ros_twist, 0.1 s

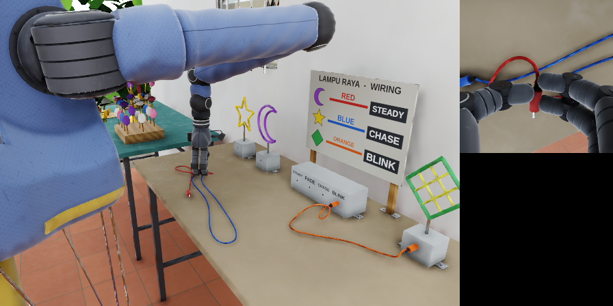R 600 38 55, -3 0 -100, -82 -57 2, 4, tips 0 -14 157, 15 11 160, -15 14 161. Base. Camera -218 -816 562, 71 62 -34, 65 -76 -2

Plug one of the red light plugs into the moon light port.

twist: {linear: {x: 0.098, y: -0.023, z: -0.005}, angular: {x: 0.03, y: 0.00, z: -1.69}}
gripper: {position: 0.000}
thumb: {thumb_x: 0.000, thumb_y: 0.000, thumb_z: 0.000}
index: {index_x: 0.000, index_y: 0.000, index_z: 0.000}
middle: {middle_x: 0.000, middle_y: 0.000, middle_z: 0.000}
cmd_vel: {linear: {x: 0.000, y: 0.000}, angular: {z: 0.00}}
